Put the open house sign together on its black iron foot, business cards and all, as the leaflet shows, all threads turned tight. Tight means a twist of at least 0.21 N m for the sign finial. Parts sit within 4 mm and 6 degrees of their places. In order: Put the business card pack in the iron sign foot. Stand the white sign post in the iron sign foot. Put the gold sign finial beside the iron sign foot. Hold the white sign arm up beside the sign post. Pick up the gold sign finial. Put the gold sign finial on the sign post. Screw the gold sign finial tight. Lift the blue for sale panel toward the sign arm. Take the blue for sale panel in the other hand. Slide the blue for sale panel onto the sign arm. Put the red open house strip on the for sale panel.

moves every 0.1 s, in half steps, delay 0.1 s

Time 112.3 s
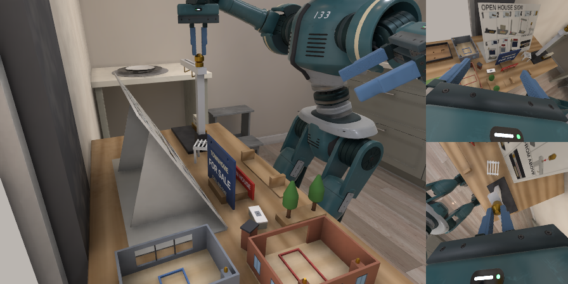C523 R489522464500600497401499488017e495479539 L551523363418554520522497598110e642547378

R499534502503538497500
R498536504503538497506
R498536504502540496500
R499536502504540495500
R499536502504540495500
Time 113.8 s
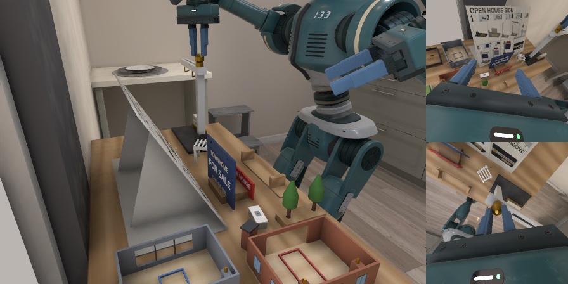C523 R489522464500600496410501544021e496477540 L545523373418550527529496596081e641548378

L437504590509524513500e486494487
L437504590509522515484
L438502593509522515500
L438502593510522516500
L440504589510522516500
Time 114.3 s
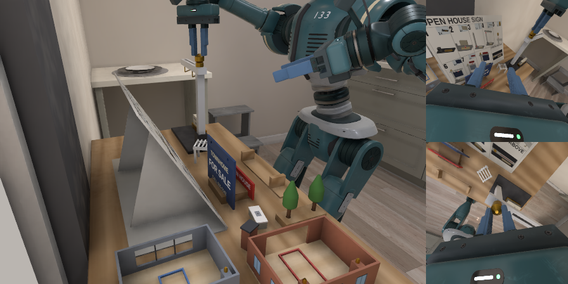C523 R489522464500600496410501544021e496477540 L530524398420536549550493587047e636546374

L441504592510522518500
L441502592510520518500
L439504591510520516500
L439504591510520516500e404552514
L439504591510520518500e398564531
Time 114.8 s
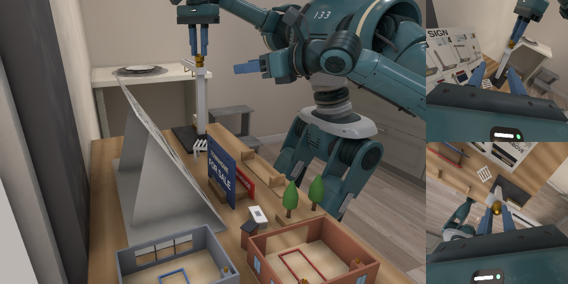C523 R489522464500600496410501544021e496477540 L514525424428519567567494574047e619546369

Re498506499 L442504590508520517500e402560541
L445504587509518515500e410552549
L451504574508514512500e424540547
L458504560505510509500e438528540
L468504542502506505500
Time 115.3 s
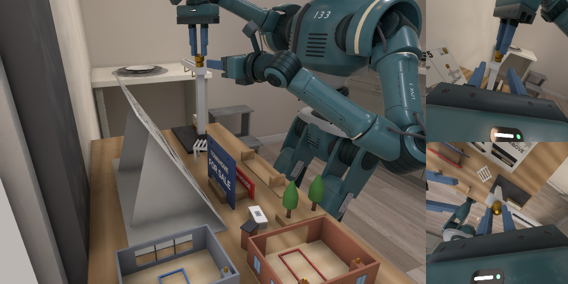C523 R488522464500600496410501544021e496476540 L500526448439503579579499561047e594561381

L475502530
L482502516502500501500
L488502508
hold
L496502500
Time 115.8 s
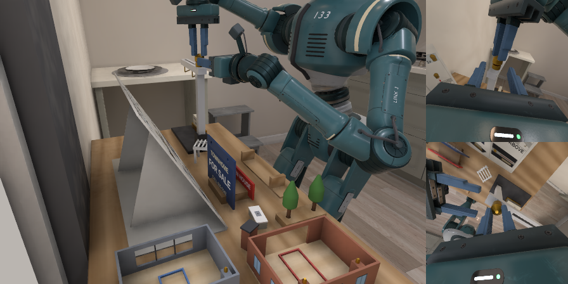C523 R488522464500600496410501544021e496476540 L495526455441500581581500559047e586564386

hold
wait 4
L493504497
hold
hold
hold
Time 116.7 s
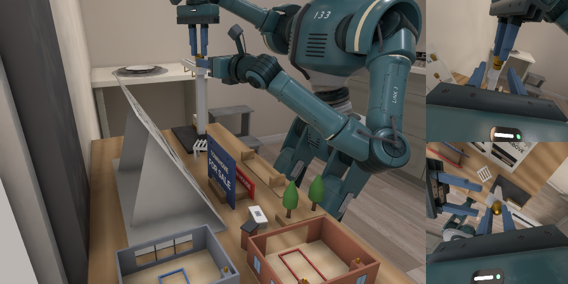C523 R489522464500600496410501544021e496476540 L494526455441500581581500559047e586564386

L494504504
L491508509
L486510516
L481508522
L477508527499500497500
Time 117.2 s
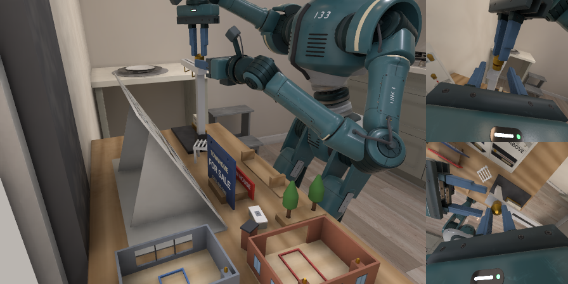C523 R489522464500600496410501544021e496476540 L493527458441500581581500559047e585564387

L473506530
L476504529
L481502522
L485502513
L491502505
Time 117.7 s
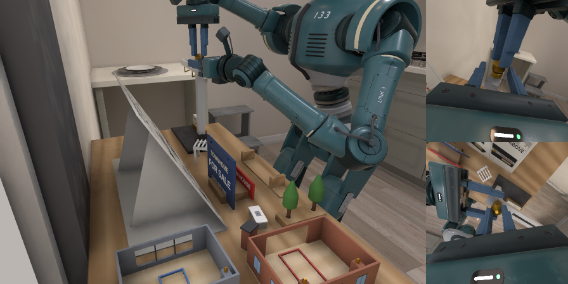C523 R489522464500600496410501544021e496476540 L488528466441500581581500559047e578565391

hold
L496502500
L496502500500500500460
L496502498500500500460
L496504498500500500460
L496504498500500500464
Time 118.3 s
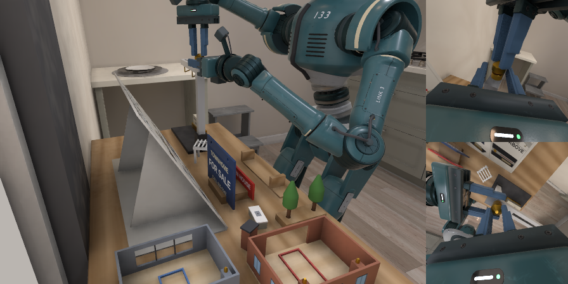C523 R489522464500600496410501544021e496476540 L487528466441500581581500559036e577565391

hold
hold
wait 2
R499538502503514497500 L496504498501512498500
R499538502504526495500 L497504501500524500500
R498540504506532496500 L499504502500530500500
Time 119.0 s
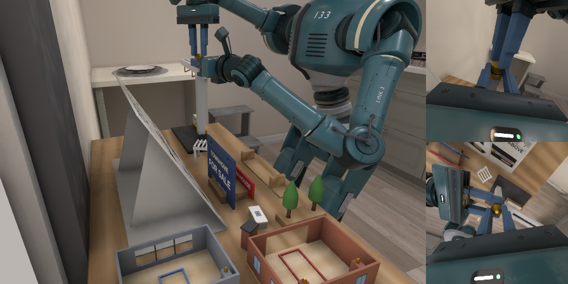C523 R488522464499600496412501547021e496476540 L488528466444500583583500556026e576564392

R499542502506532496500 L500502500500530500500
R499542502504532495500 L500502500500530500500
R499542502504532495500 L499502502501530498500
R498542504504532495500 L499502502501530498500
R499542502503532497500 L500502500500532500500
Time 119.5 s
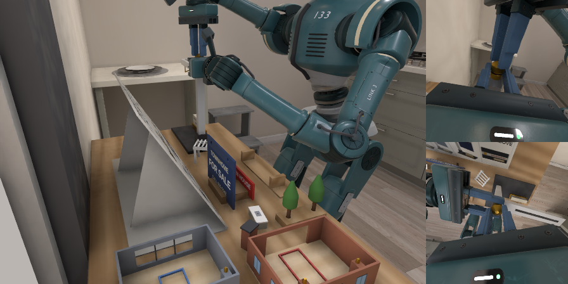C523 R488522464499600497428502570021e497475540 L488528467469500595595500531026e569562395

R499542502503532497500 L500502500500532500500
R499542502504532495500 L500502500500530500500
R499542502504532495500 L500502500500530500500
R499542502504532495500 L500502500500530500500
R499542502504532495500 L502502501500530500500
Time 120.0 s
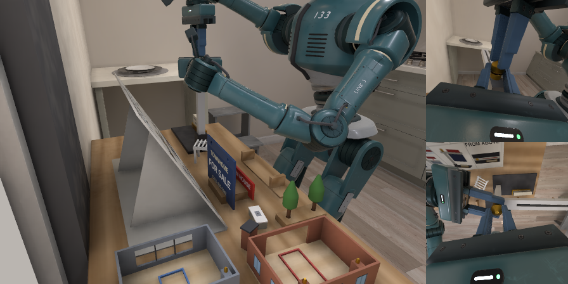C523 R488522464499600496451503587022e498473540 L489528467497500600600500503027e558556399

R499542502504530495500 L502502501500528500500
R499540502503520497490 L499502502500518500500
hold
hold
hold
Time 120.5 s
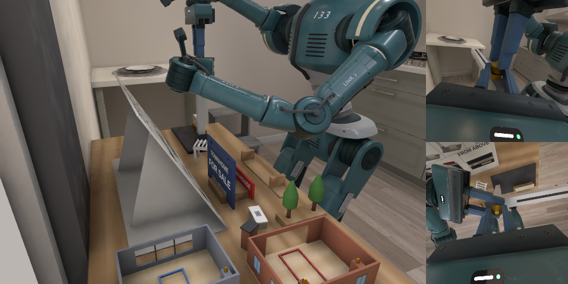C523 R488522464499600497468503595022e498473540 L489528467515500599599500485026e551551403

hold
R499532502503502497505 L497502501501502498510
R499522502503502497510 L497502501501502498514
R499510502 L496502498498500499500
R499498502502502496511 L496502498498500499506
R500490500501502498500 L498500499500500500500
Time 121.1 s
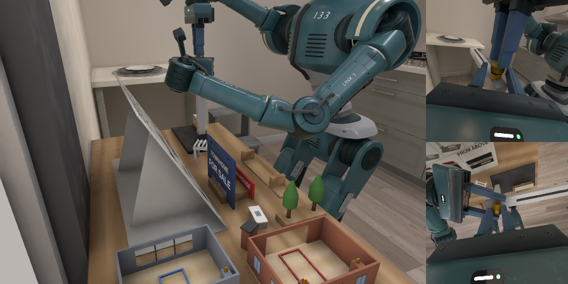C523 R488522464500600498468502595017e498472539 L489528467516500599599500484044e551551403

R500482500500502500528
R502476501 L500502491
R502480501500500500508 L497504481
R500482504496494498500 L494502469
R500478509494490499496 L493502457498498499496
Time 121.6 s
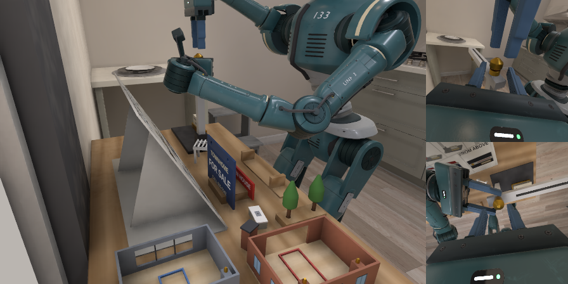C523 R489517464501600498468503595041e499471539 L489528464516500599599500484045e551550403

R502480514490484498500 L495506447494498499500
R503486519486478496497e499504541 L499508440489498500495
R504496526482474496500 L503516440483498499500
R504502530481472498500 L509522442477496496496
R506506536481470498500 L512526444471494496500
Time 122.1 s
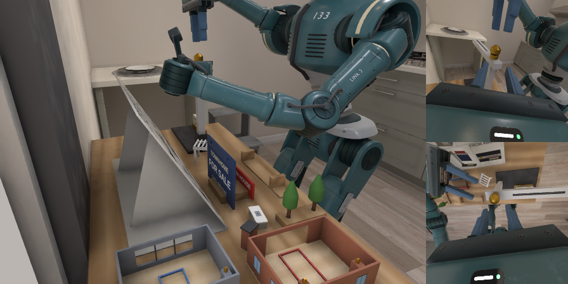C523 R489513469505599485450515585036e499472549 L488531448514510599599497486034e552546396

R506508536479470497496 L515530443467492496496
R506510540478470499500 L517530444465492495500
R506512545479472502497 L517530444465492495497
R506514545479472502500 L515528443466490498500
R507516547479472502500 L516528441466490498500
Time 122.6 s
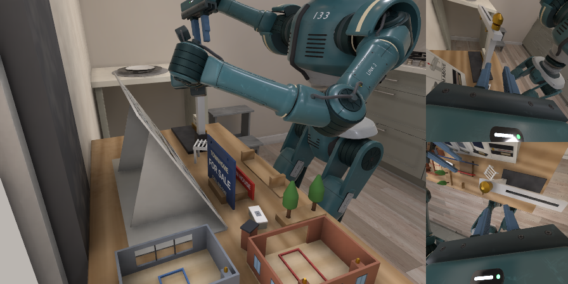C523 R491515481511594468428529563029e498481568 L493538432507540591599490497026e559541385

R506518549479472504500 L516528441467490496500
R507520552477472503500 L516530441467488496500
R507522553476474504500 L516528441466488498500
R507522553477474507500 L516526439466488498500
R507522552477474507500 L516526439466488498500
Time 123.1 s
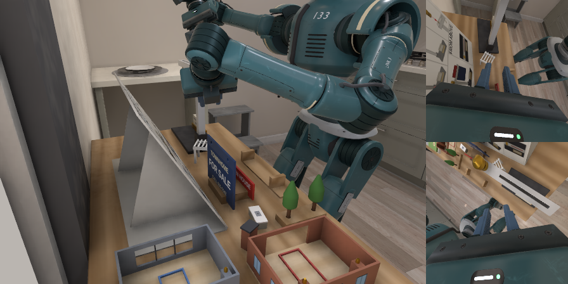C523 R493521495517586452414536535029e505494588 L497546416499567574599488511026e567535376

R507522552477474507500 L516528439466488498500
R507524552476476509500 L516528439467486500500
R506524549475476511500 L515524439467486500500
R506524549475476511500 L514524440470486499500
R505524546475478511500 L514524445471486500500
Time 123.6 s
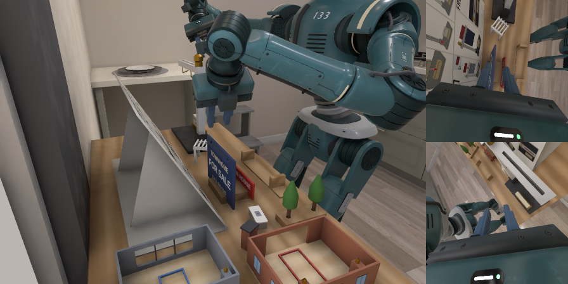C523 R495527509523575438405532504029e518504604 L502553398492587548596494527026e575531369

R504524544475478513500 L511528457476490500500
R505524542474478514500 L508528468480492500500
R504524539474480514500 L503526484488494501500
R504524535476482515500 L501522498496498500500
R504524530476482515500 L499518502498500499500
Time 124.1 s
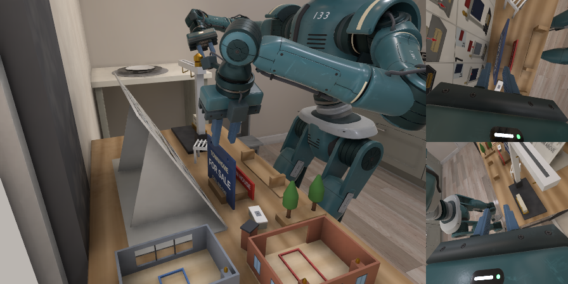C523 R496534521527562426404517479029e533509613 L504560390488594532594500535026e581530366

R504524524476484513500 L497510501
R507522514480486511500 L499504502
R506520505485490509500
R507518494490494507500
R507514490
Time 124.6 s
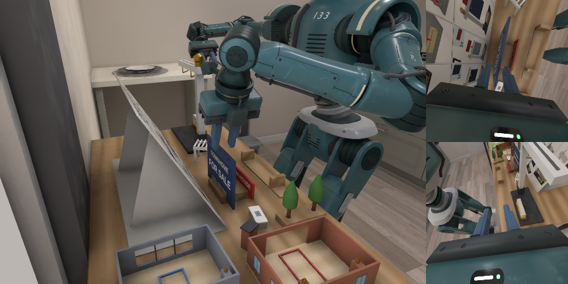C523 R498540525531551419406501465029e539509616 L504562390488594531594500535026e581531367

R507508490499498502500
R504506491
hold
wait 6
L502500501
L504498502
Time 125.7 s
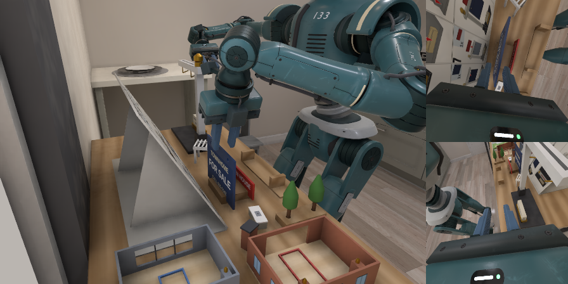C523 R499542523531550419407500464029e539509616 L504562390488594531594500535026e581531367

hold
L500500500
hold
hold
L501506503500498500500
L502512505501498498500
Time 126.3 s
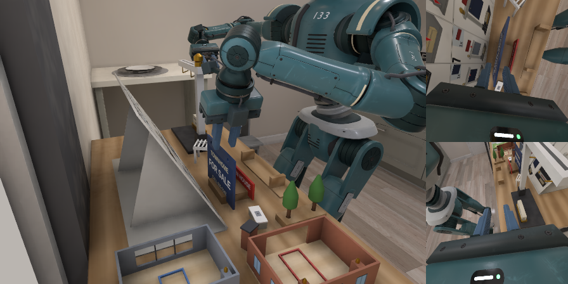C523 R499542523531550419407500464029e539509616 L504562390488594531593500535026e582531366

L501520507
L500528511499498497500
L500532511
L500528511
L499520508
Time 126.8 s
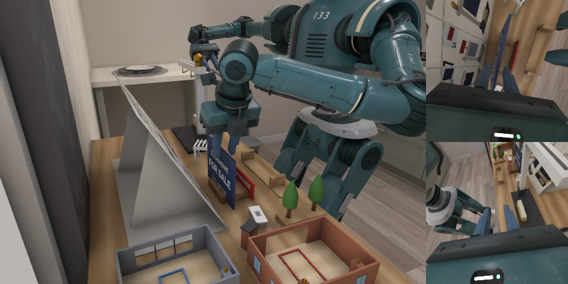C523 R499542523531550419407500464029e539509616 L504569393489595531593498537026e582533367

L498512504
L499506502
hold
hold
L500500500501500498474
hold
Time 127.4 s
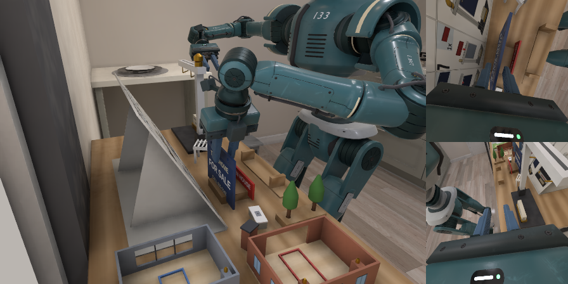C523 R499542523531550419407500464029e539509616 L504571394489595531593498537026e582535367

hold
hold
hold
hold
hold
hold
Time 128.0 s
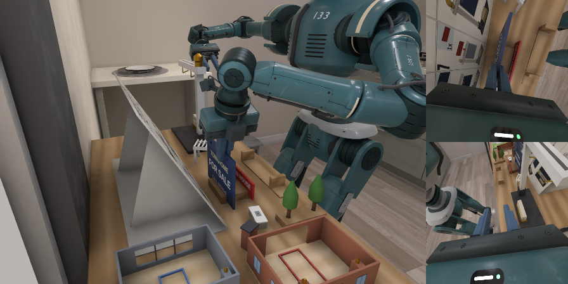C523 R499542523531550419407500464029e539509616 L504571394490595531593498537004e582535368

L502490501
L502480501
L502466501
L504454506
L511444520500500500500
L516442538
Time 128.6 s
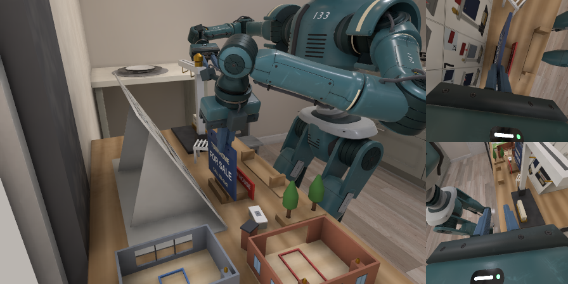C523 R499542523531550419407500464029e539509616 L505564394490595531593498537004e581532367

L521446556
L526454573
L526462589
L523468594
L520472597500502500500
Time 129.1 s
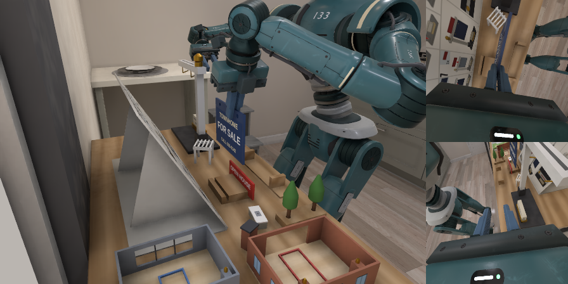C523 R499542523531550419407500464029e539509616 L511551411489595531593498537004e578529367

L516474600e458484516
L513476602e452478520
L511478602502500501500e440488534
L508480603
L504482603
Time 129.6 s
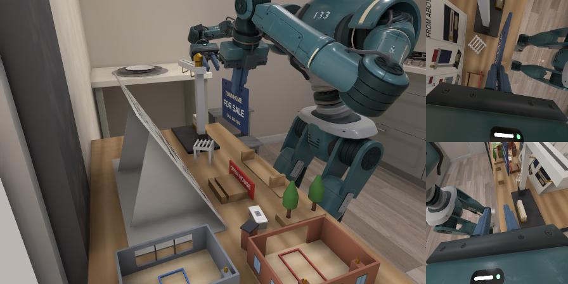C523 R499542523531550419407500464029e539509616 L515544439490595531593498536004e565526373

L501484604499500502500
L501486604
L499486605
L493490602
L487496602
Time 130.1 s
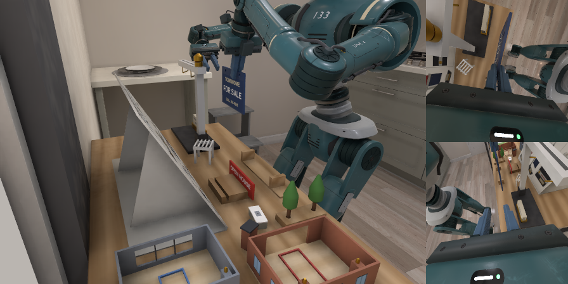C523 R499542523531550419407500464029e539509616 L515540468489595530593499536004e546522390

L483500600
L480504588501502503500
L479506572
L480506548
L485506528
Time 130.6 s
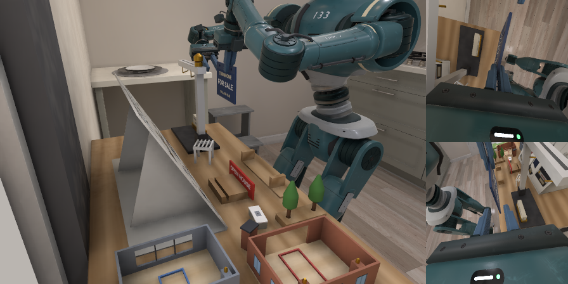C523 R499542523531550419407500464029e539509616 L511540493489595530593500535004e535518411

L492504512
hold
hold
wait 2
R501504498500502500500
R502508495
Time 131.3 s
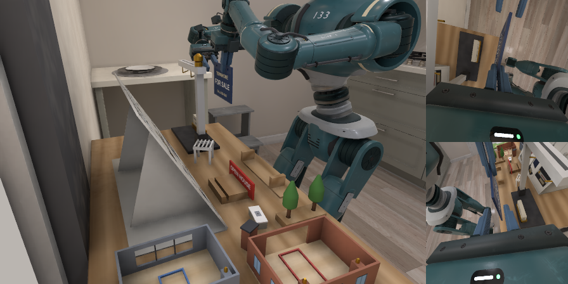C523 R499542523531550419407500464029e539509616 L509541497488594531593500536004e533518414

R506514487500502500500
R508518482
R512520474499502502500
R512520468
R510520467
